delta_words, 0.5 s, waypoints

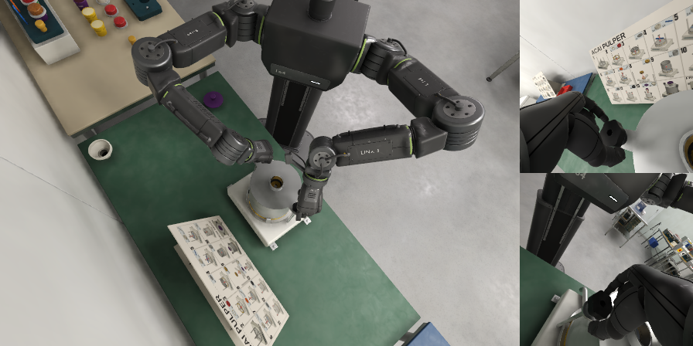R 54 818 367, 0 100 0, 90 0 45, 27, tips 12 12 105, 13 67 105, 6 36 62, -8 33 55, -18 32 50. L 173 816 209, 0 100 0, 15 0 99, 27, tips 13 -12 105, 13 -67 105, 6 -36 62, -8 -33 55, -18 -33 50. Base. Camera 1844, 7 93 36, 100 -7 0

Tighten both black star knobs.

R away 1 cw 3 close 5t500505500i500495500m500500500r500500499l500500500 L left 1 down 1 cw 4 close 5t500495500i500505501m500500501r500500499l500500501 B500500500
